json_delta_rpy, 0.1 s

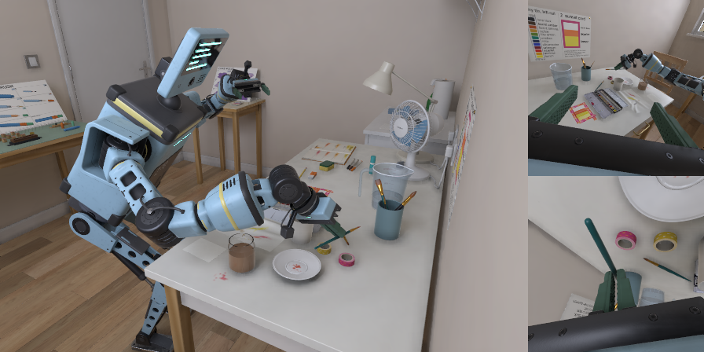R 744 -380 104, 63 27 -73, -70 60 -39, 6. L 418 236 342, 48 -86 -19, -88 -48 -6, 110. Base. Camera 674 -1133 573, -14 91 -39, 99 15 -1

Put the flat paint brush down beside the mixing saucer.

{"right": {"position": {"x": 3.0, "y": -20.1, "z": -10.3}, "rotation": {"roll": 4.1, "pitch": 2.6, "yaw": -3.3}, "grip": 0.00}}
